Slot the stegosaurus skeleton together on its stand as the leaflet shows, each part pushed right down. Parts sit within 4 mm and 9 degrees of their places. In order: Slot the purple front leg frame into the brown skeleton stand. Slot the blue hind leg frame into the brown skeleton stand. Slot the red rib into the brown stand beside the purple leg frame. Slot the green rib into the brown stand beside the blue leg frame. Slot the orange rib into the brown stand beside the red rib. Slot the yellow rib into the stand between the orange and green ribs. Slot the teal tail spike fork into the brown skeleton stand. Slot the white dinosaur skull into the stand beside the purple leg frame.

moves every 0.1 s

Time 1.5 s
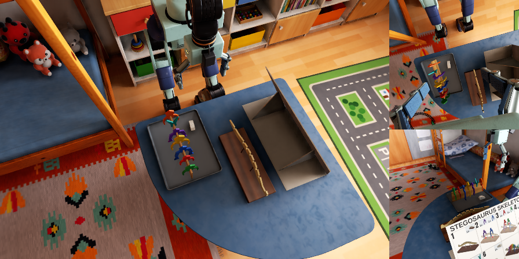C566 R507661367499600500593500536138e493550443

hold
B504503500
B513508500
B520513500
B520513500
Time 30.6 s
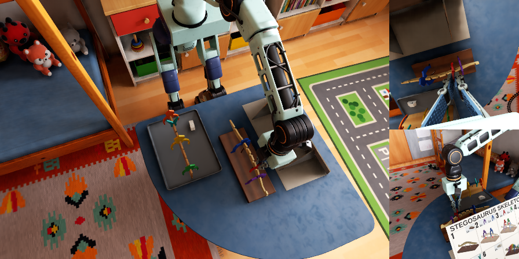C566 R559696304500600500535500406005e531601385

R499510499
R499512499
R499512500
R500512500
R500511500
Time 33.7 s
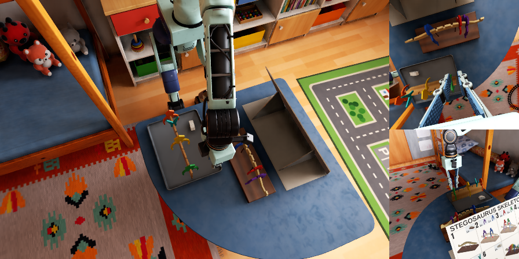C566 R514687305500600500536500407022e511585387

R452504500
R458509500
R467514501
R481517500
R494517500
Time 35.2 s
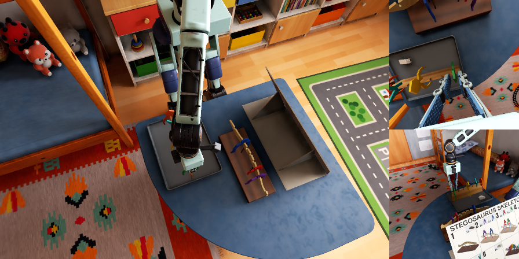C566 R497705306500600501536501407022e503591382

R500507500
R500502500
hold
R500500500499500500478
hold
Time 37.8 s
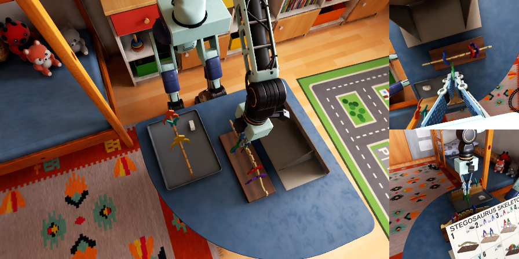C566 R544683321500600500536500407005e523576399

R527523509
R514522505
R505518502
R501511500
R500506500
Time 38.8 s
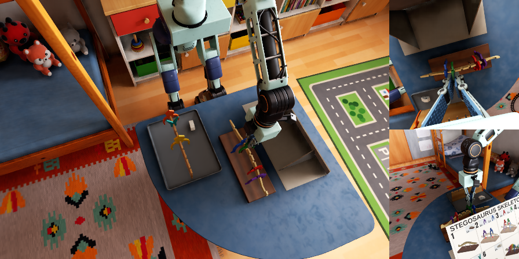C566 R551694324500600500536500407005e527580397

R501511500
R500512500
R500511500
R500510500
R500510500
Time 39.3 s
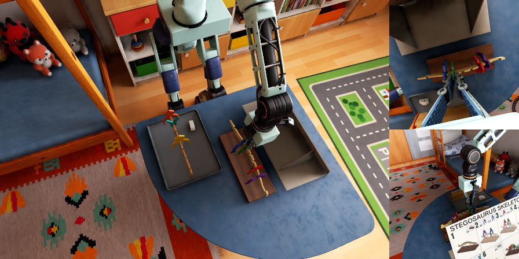C566 R552700324499600501537501407005e529583395

R500508500
R500504500
R500503500
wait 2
R500503500500500500514
R500503500500500500509
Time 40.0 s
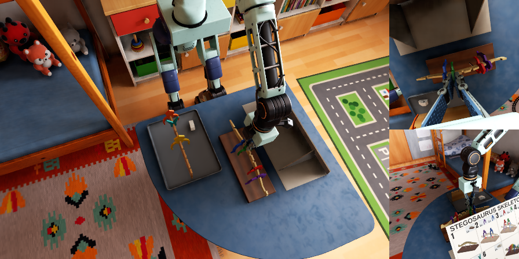C566 R552701324499600501537501407009e529584394

hold
hold
hold
hold
hold
hold
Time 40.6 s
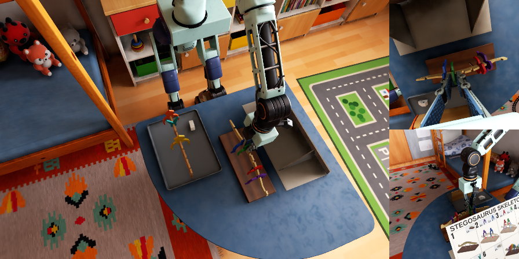C566 R552702324499600501537501407015e529584394

R500494500
R500486500499500499500
R497477501
R492472504500500500507
R478475510
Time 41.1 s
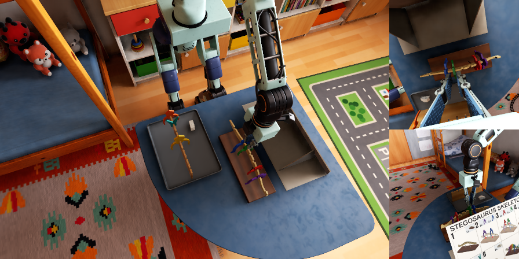C566 R550693325500600500537500407018e527579398

R464483517
R457488521
R457492522
R455495521
R455496521
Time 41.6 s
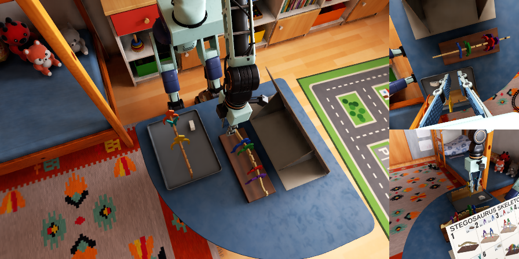C566 R528686336500600499537499407022e515566408

R455497522
R456499522
R455500521
R455501521
R455502522500501501500
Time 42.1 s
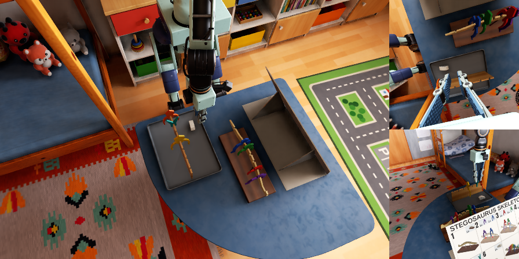C566 R506685346501600500537499407022e505559416

R455503522
R456505521
R457507520
R462511518
R470514514
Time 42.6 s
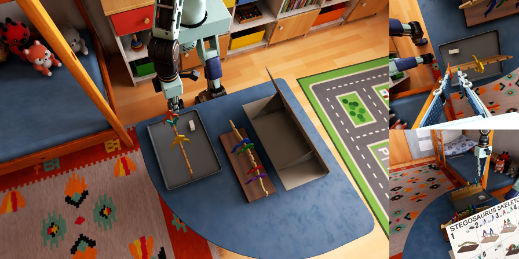C566 R480689359500600499536499407022e496556420

R482517508
R494516503
R500510500e496503493
R500505500
hold
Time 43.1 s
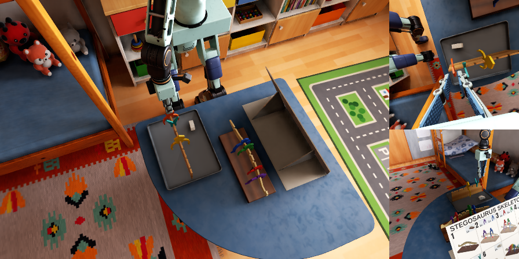C566 R475696361500600500536500407022e493558416

hold
hold
R501508501
R501517501
R501521501
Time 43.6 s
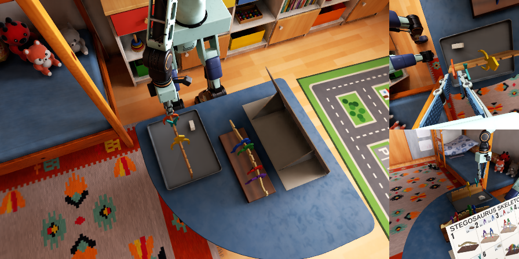C566 R476699362500600500536500407022e493560413

R501519500
R500513500
R500506500
R500502500
hold
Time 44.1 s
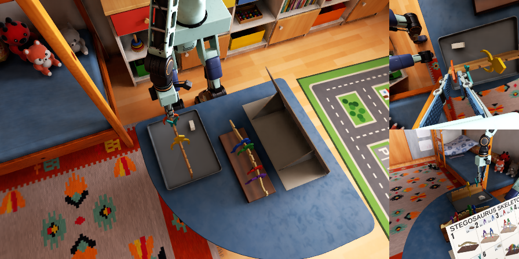C566 R476706362500600500536500407022e492563409

hold
R500500500500500500478
hold
hold
hold
hold
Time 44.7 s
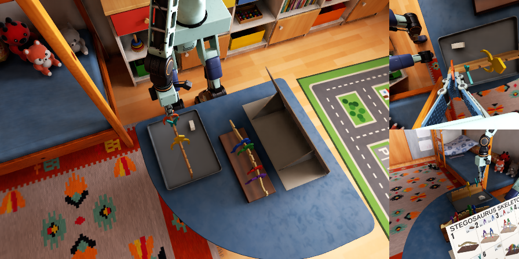C566 R476706362500600500536500407005e492563409

hold
hold
hold
R500493500
R500484500
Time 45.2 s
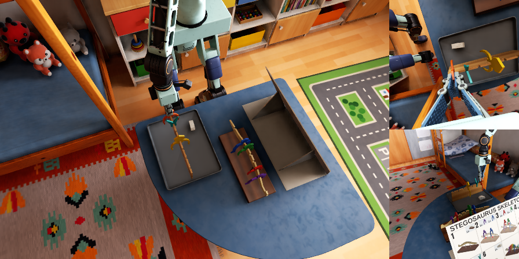C566 R476703362500600500536500407005e492562410

R500473500
R501464500
R506457497
R513454493
R524458485
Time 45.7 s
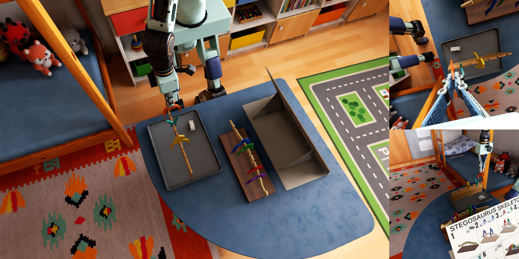C566 R479682360500600499536499407005e495554424

R534466479
R541475474
R545481472
R546485471
R546488471500499499500
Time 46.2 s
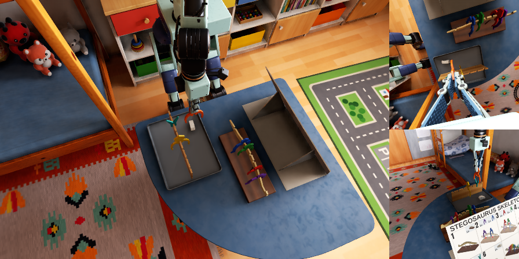C566 R503669345499600500536501407005e502555422

R546492472
R547494471
R547497471
R547499471
R547502471
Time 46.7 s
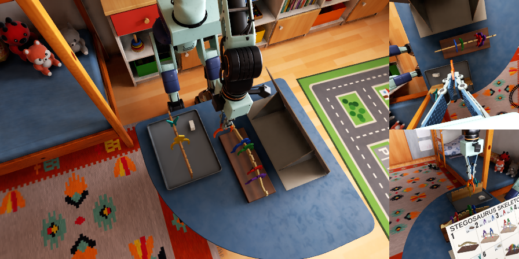C566 R525667330499600501536501407005e512563410

R548505471
R546510471
R544514472
R540523475
R534532479
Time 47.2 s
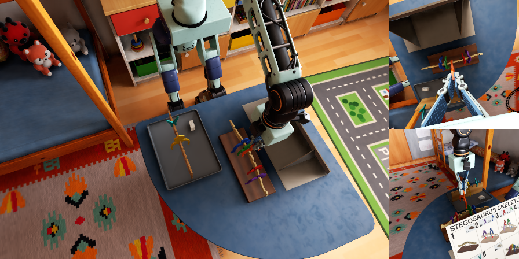C566 R552676314499600501536501407005e525581395

R521538486
R508538494
R501531498
R499522500
R499513500
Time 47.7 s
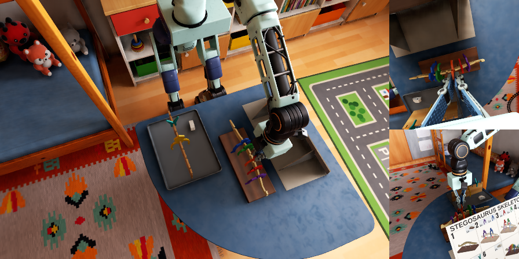C566 R556693311500600500536500407005e529591389

R500505500
R500501500
hold
hold
R500503499500501500500
R500506499501501501500
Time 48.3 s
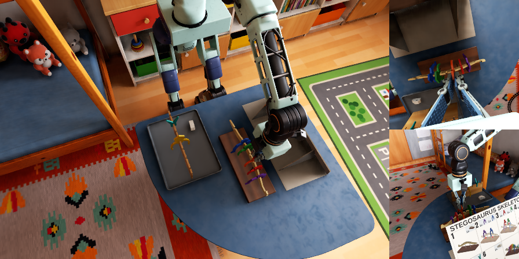C566 R556694311500600500536500407005e529592389

R500510499
R500512500500500500500
R500511500
R499510500
R500510500
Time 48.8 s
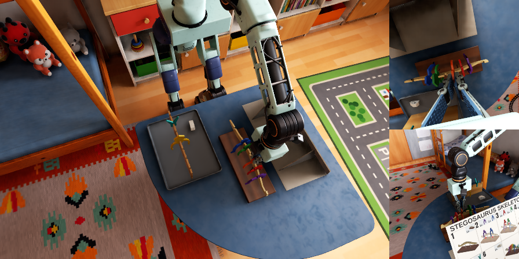C566 R556700311499600500536501407005e530595387

R500509500
hold
hold
R500502500500500500514
R500502500500500500509
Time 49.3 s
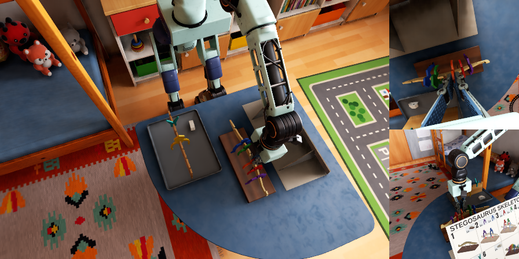C566 R556702311500600500536501407011e530596387

R500501500
hold
hold
hold
R500493500
R500486500
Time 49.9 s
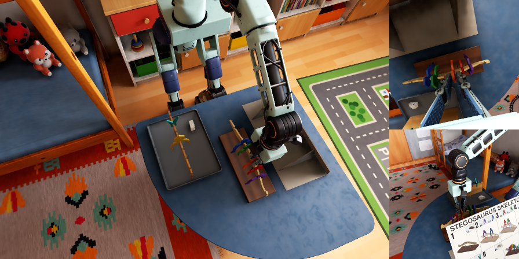C566 R556701311500600500536501407015e530595387

R498477501499500500500
R493472503499500500507
R478474507500500500500
R462482512e477472511
R454488514
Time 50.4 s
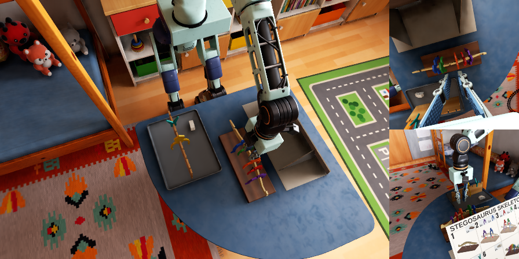C566 R549689313500600499536500407022e524584392

R454491515
R454495515
R453497515
R453498515
R454499515
